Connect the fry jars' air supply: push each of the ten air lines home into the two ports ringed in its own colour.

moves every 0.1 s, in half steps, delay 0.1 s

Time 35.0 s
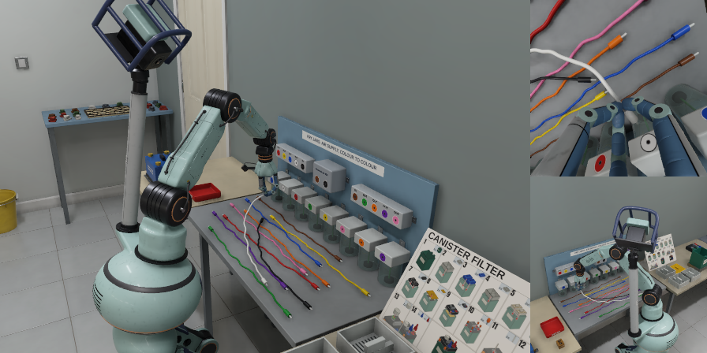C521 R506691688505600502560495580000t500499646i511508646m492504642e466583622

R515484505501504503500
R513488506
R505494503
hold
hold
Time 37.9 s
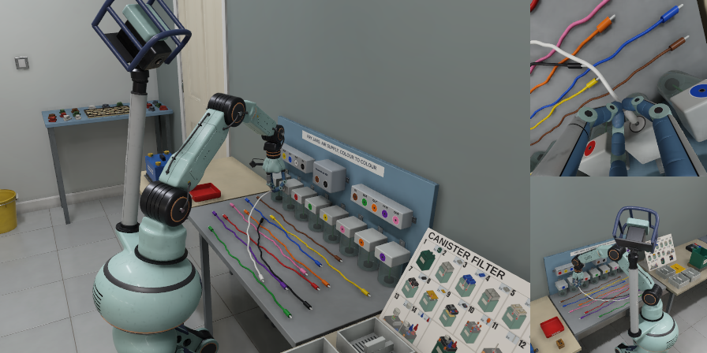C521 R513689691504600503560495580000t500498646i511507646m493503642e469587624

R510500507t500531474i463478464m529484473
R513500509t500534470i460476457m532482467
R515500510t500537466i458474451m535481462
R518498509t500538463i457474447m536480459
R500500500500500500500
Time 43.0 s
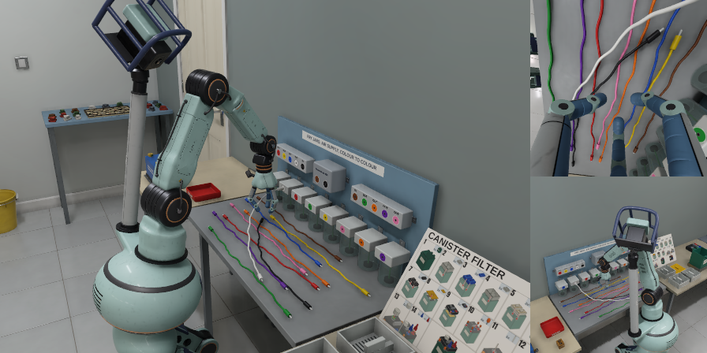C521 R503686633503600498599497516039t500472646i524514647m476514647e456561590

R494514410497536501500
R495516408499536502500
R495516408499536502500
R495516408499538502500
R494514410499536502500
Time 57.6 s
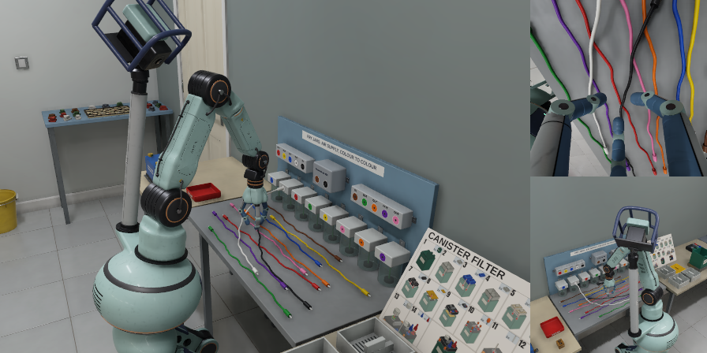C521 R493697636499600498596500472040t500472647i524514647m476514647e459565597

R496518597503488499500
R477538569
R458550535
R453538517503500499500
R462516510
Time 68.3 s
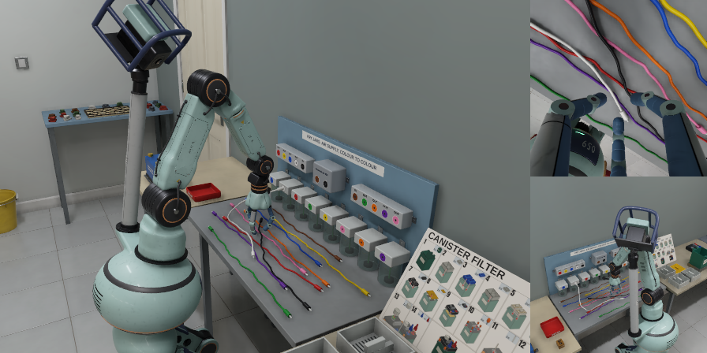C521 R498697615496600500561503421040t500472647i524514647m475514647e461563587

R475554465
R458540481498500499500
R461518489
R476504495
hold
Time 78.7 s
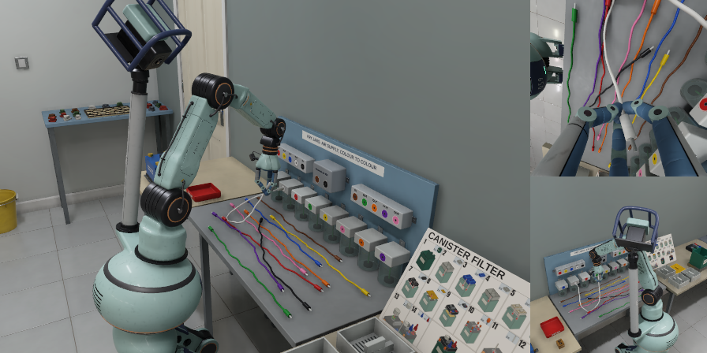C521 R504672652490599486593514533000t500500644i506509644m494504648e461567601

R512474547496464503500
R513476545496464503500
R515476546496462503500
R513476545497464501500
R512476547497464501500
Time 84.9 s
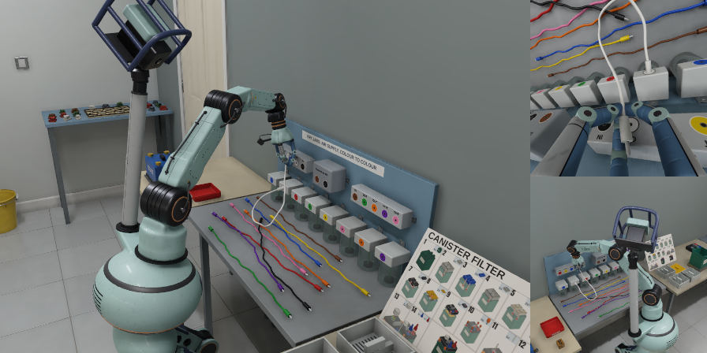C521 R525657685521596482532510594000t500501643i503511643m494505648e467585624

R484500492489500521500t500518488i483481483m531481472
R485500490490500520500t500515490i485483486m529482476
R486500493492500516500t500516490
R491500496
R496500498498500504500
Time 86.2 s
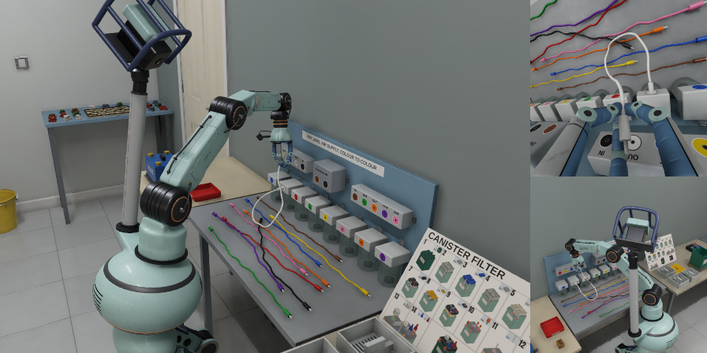C521 R520657683504596474529524593000t500500644i504510643m493504649e470591627

R508498502504492506500
R510498503505492507500
R509498504505494507500
R509498504505494507500
R509496504505492507500
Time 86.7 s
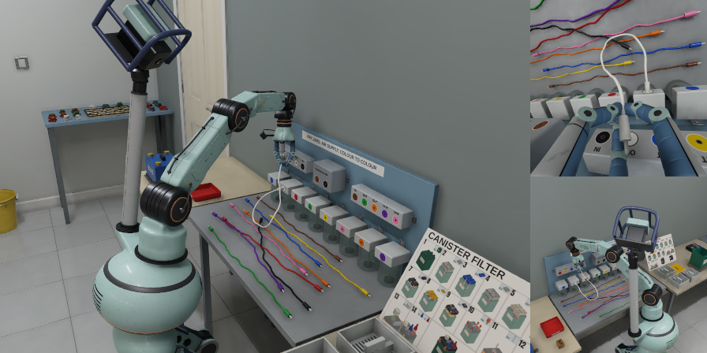C521 R522657684500597478522522595000t500500644i504510643m493504649e472593627

R508498502504494506500
R508502502
R509506504
R507506504
R505504503
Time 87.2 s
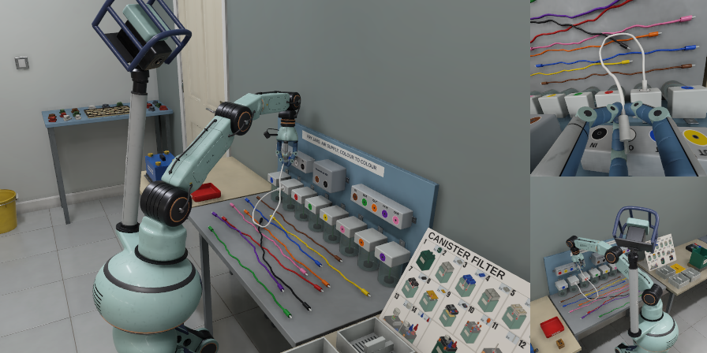C521 R525657685497598480517520597000t500500644i504510643m493504649e475596628

R505502503
R505500503
R505498503
R505498503502500496500t500517489i484482485m530482474
R504502502505500489500t500521485i479480479m535480467
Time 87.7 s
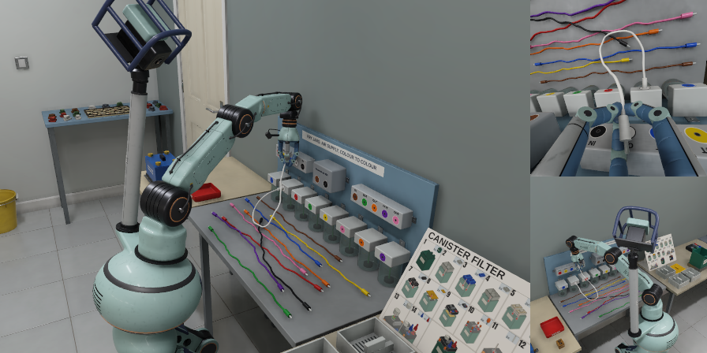C521 R526657686497598480517520597000t500500644i504510643m493504649e475598629

R502502501509500482500t500525480i475478473m539478460
R500502500511500479500t500527478i472476469m541476455
R498500499511500479500t500529475i470474465m543475449
R496500498511500479500t500532471i467472459m545473442
R498502499510500480500t500530474i469473463m543474447
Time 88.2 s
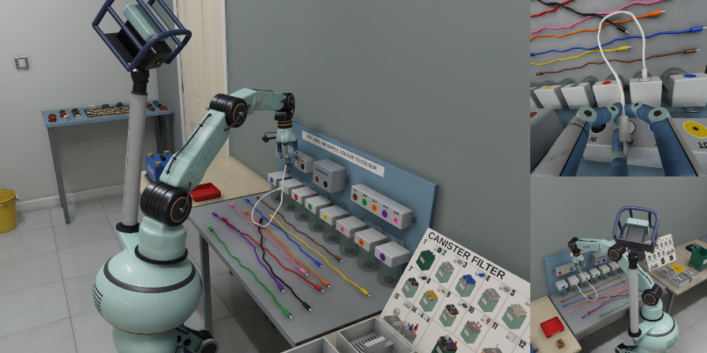C521 R527658686515598489519508598000t500501643i503511643m494505648e468584621

R505500503t500527478i473475469m541475454
R511500505t500522484i479478478m536478464
R511502505500500500500t500517489i485481485m531481473
R509500504t500516490i487482487m529483476
R511498505t500517489i486482486m530483474
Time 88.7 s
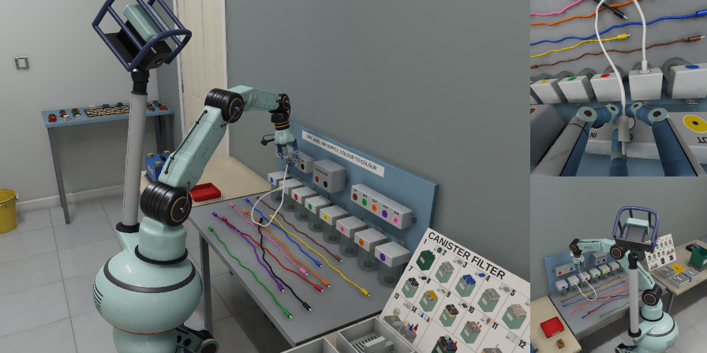C521 R528658687521597492520503598000t500500644i502511643m493504649e468583620

R514500507t500521484i481480480m535480467
R502502501t500526479i475477473m540478458
Rt500528477i474476470m541478455
Rm541477455
Rt500527478
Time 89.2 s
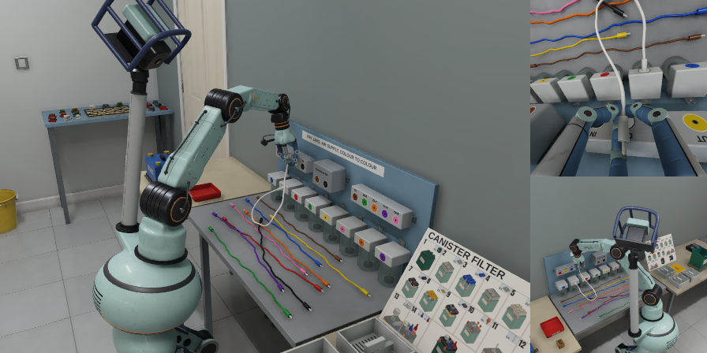C521 R529658687522597493520503598000t500500644i501511642m493503649e467583620

hold
hold
R493500496t500529476i474475468m542476451
R484500492t500532472i471473463m545475444
R480498490498500508500t500531472
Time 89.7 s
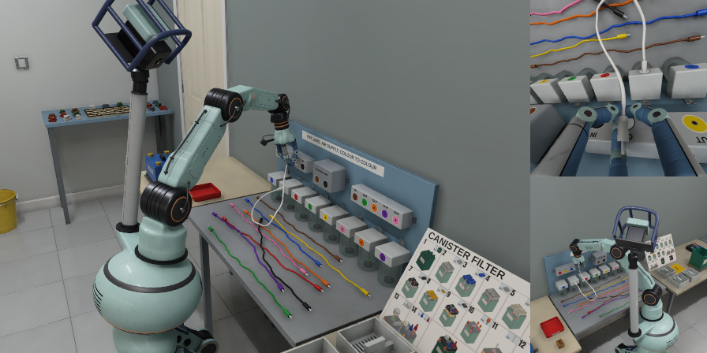C521 R527658686521597493519503598000t500501643i500511642m493504648e467581619

R482496491494500517500t500527478i476475472m541477455
R485498490489500521500t500522483i482478479m537479464
R486500493488500523500t500517488i487482486m531483473
R484500492487500525500t500516489i489483488m530484475
R486500493488498523500
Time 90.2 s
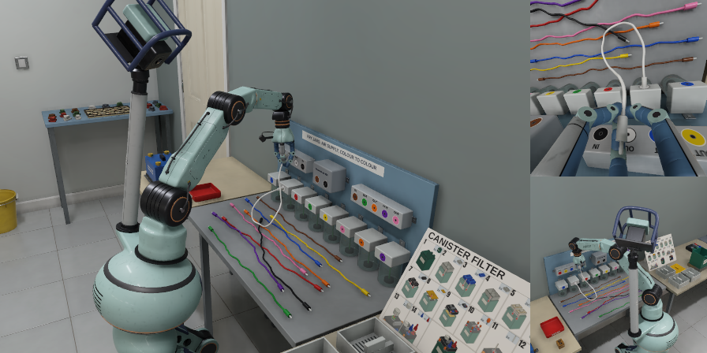C521 R522657684503599484518516597000t500500644i500511642m492503649e470587623

R491500496493498514500
R498500499497500505500
hold
hold
hold
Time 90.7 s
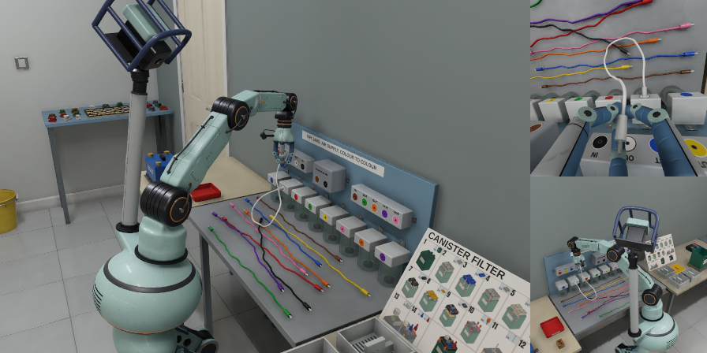C521 R521657683496598480516520597000t500500644i500511642m492503649e472590625

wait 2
R482496487500502500500
R466494474500506500500
R462498463502520501500t500519488i486481486m532482472
R470510458503532499500t500517489i488483488m530483475
R476518454503538499500t500519487i486482486m533482472
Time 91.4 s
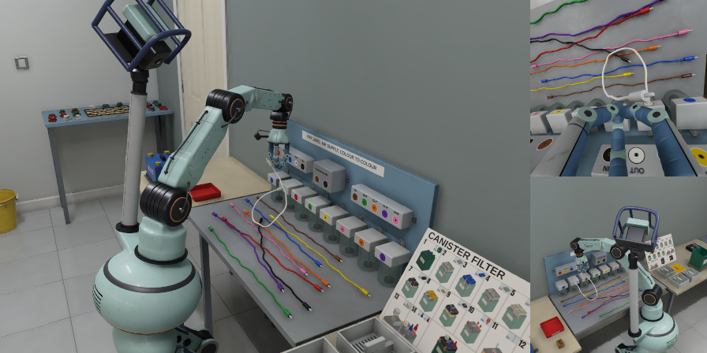C521 R514658676494598482529519594000t500500644i500510642m492503649e468580617

R479520456503540499500t500523483i482479480m537480465
R482524455503540499500t500526479i478477475m541478458
R487524455503538499500t500529475i475475469m543477451
R487524455503538499500t500531471i473474464m546476444
R486526457503538499500t500534467i471472458m547475436
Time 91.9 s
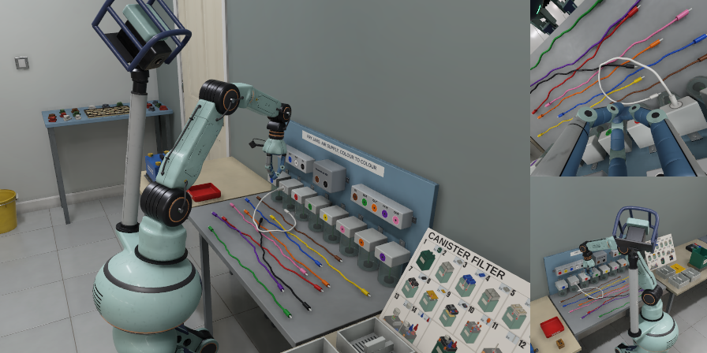C521 R509664664490599488562515577000t500501644i497510641m492502648e465572607

R484526456501538498500t500530472i475475466m545477445
R486526457501538498500t500525478i481478475m541480456
R487526455502538496500t500509492i503484498m523501484
R486524457502538496500t500501499i512487506m514506495
R484526456501538498500t500495502i517490510m510510499
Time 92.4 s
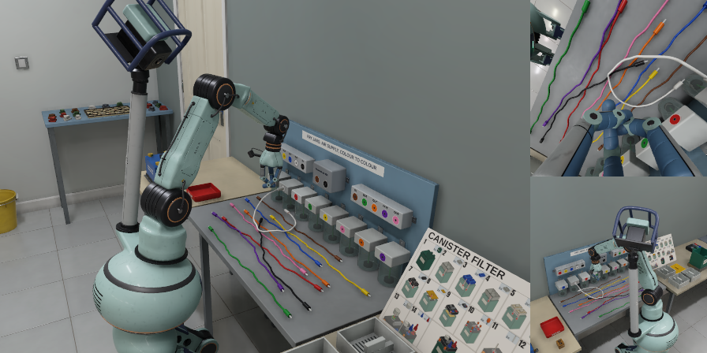C521 R505672652489599495586512550020t500515635i480510629m500483639e461566598

R485526454501538498500t500481509i529497517m496519508
R485526454499538497500t500481509i529498517m497520507
R486526457500538496500m499519506
R484526456500538496500m505513502
R484526456499538497500t500497501i516500508m509508499
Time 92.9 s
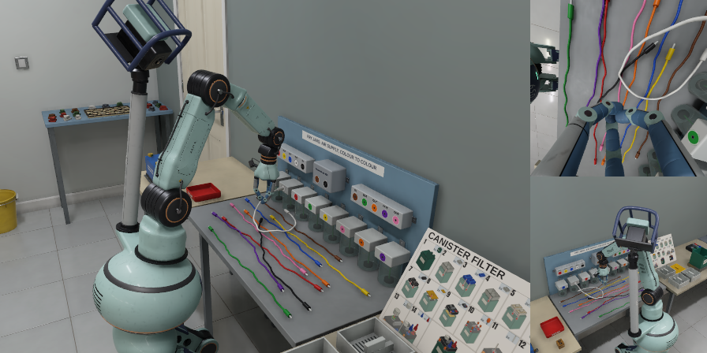C521 R501679639491600499598509516000t500498644i496508640m488496648e458563592

R486526457499538497500
R487526455499538497500t500501499i505497501m511503496
R484526456499538497500
R484526456499538497500i500496499m510503497
R484526456497538496500t500499500
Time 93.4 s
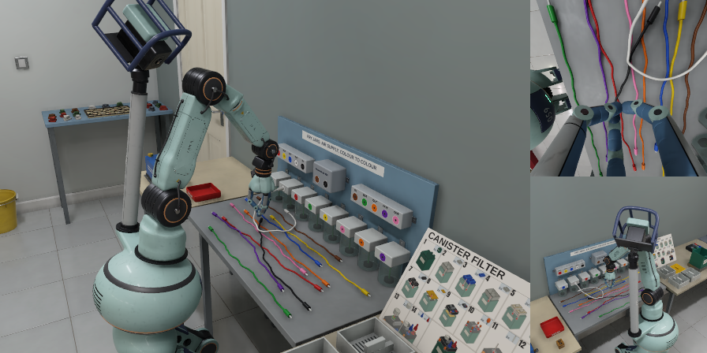C521 R497686627494600502598507479000t500498643i506509645m489498648e455560587

R484526456498540495500
R486526457499538497500
R484526456499538497500
R486528457497538496500
R486530457497538496500t500496502i501498502m505506500
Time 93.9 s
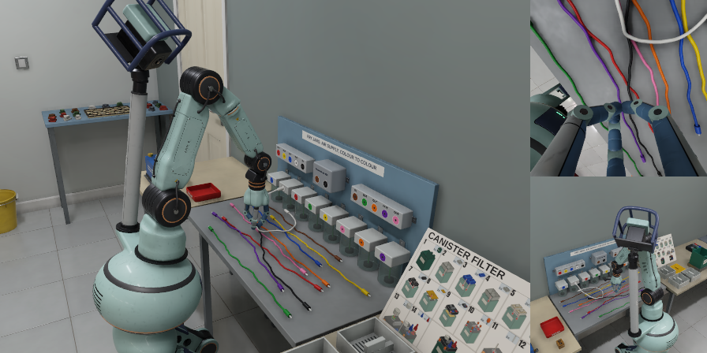C521 R493693616497600503586504448000t500498643i506509645m489498648e454559585

R488536462496540498500
R488540467496538498500t500496502i500497501
R489548472496534498500t500497501i498497500
R494552481496528498500i497497500
R496552489498516499500t500494500i497497500
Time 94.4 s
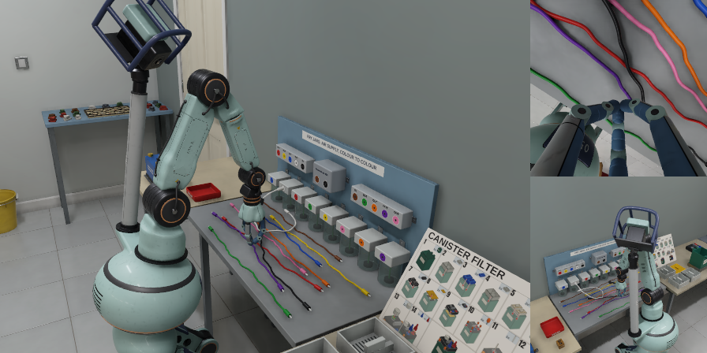C521 R490706607500600500561500421001t500493645i507506647m492504649e462563588

R500544496t500502496i491494493m512493492
R501526498t500520486i473483475m531482472
R500508500t500533473i462478453m542477448
Rt500528479i466481462m538480457
Rt500520484i472483471m532483467
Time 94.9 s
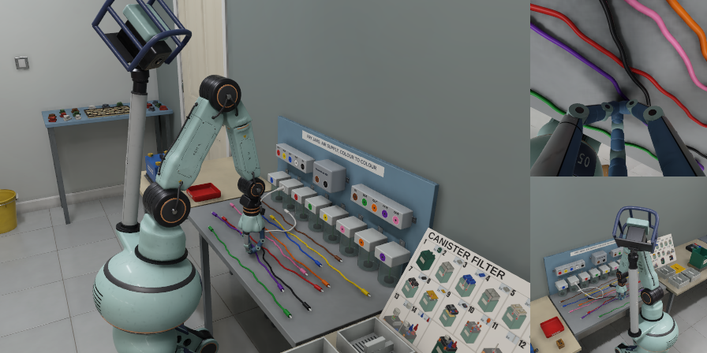C521 R490712606500600500560500420000t500495641i503504644m494501646e467567592

Rt500514489i479486479m526486476
Rt500508494i486489487m519489485
Rt500502498i493494493m512493492
Rt500496501i501498499m503498498
Rt500496502i503500501m501500500
Rt500497501i502500500
Ri501500500
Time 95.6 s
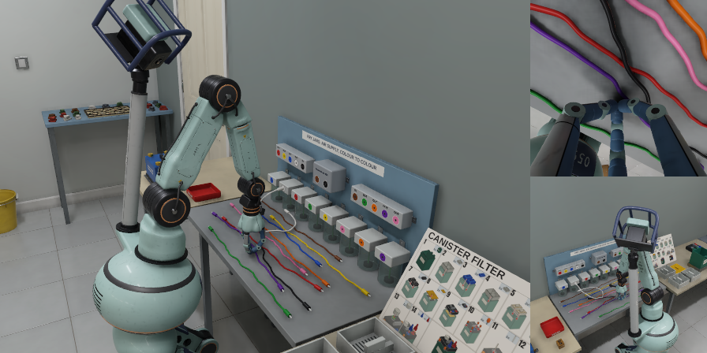C521 R490712606500600500560500420001t500489643i507504644m493501647e467567592

Rt500494501i505503501m496503501
R501500503t500486502i513508502m485509502
Rt500482502i517510502m479513501
Ri514508501
Rt500494501i510506501m491506499
Ri507504501m498502499
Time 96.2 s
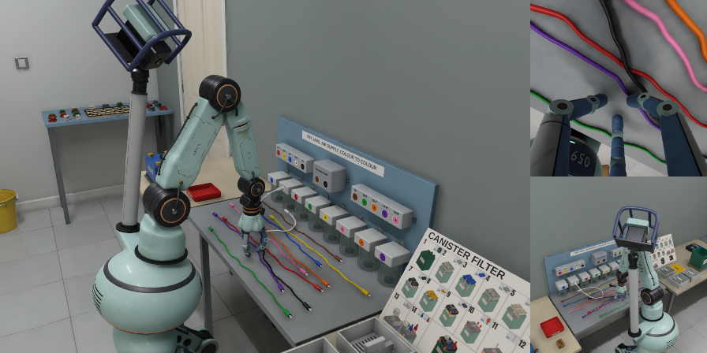C521 R490712607500600500560500420040t500471645i523512645m474513648e467567592

R500492500
R500484500t500501501i503503502
R500482500i499500501m501500500
R500482500i497499500
R500482500
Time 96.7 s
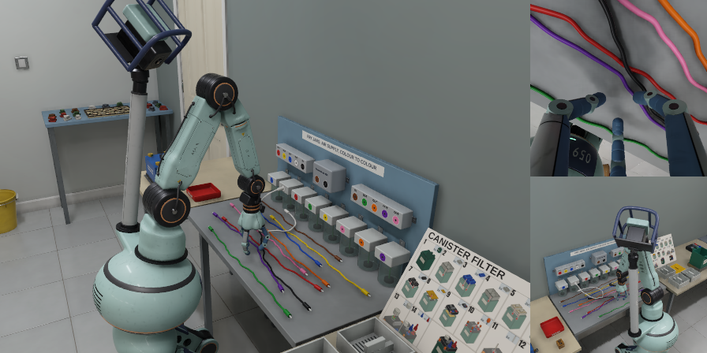C521 R490709607500600500560500420044t500471646i527516647m474514647e463564589

R500482500
Ri499499500m501500500
Rt500501500m501500499
Rm501500499
hold
